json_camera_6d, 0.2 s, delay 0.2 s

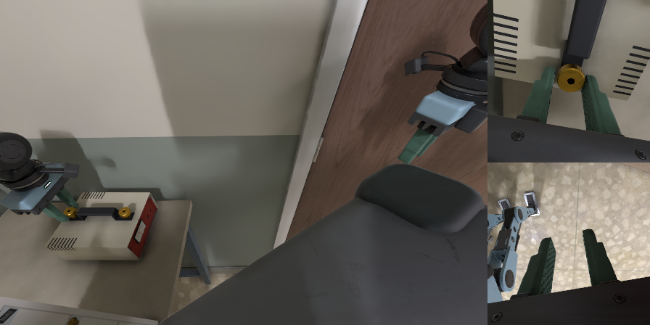R 327 -19 381, 0 71 70, 86 -36 36, 30. L -455 124 508, 0 71 70, -1 70 -71, 30. Base. Camera 565, 0 -71 -70
{"right": {"position": [0.327, -0.019, 0.381], "rotation": [-0.512, -0.602, 0.613, 0.859, -0.362, 0.362], "gripper": 0.030}, "left": {"position": [-0.455, 0.124, 0.508], "rotation": [1.000, 0.009, -0.010, -0.014, 0.704, -0.710], "gripper": 0.030}, "base": [0.000, 0.000, 0.000]}

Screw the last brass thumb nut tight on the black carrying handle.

{"right": {"position": [0.327, -0.019, 0.381], "rotation": [-0.512, -0.601, 0.613, 0.859, -0.362, 0.362], "gripper": 0.030}, "left": {"position": [-0.453, 0.128, 0.505], "rotation": [0.639, -0.538, 0.549, 0.769, 0.451, -0.453], "gripper": 0.030}, "base": [0.000, 0.000, 0.000]}
